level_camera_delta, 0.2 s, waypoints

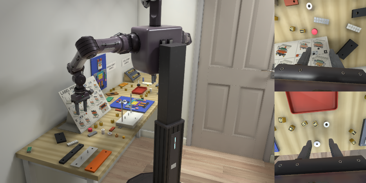R 152 654 2099, 0 100 0, 37 0 93, 47. L -339 626 1379, 0 100 1, -57 1 -82, 50. Base. Camera 766, 0 34 94, 100 -1 0

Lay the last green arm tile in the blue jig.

R500500500500500500500 L461496462499485500500 B500500500
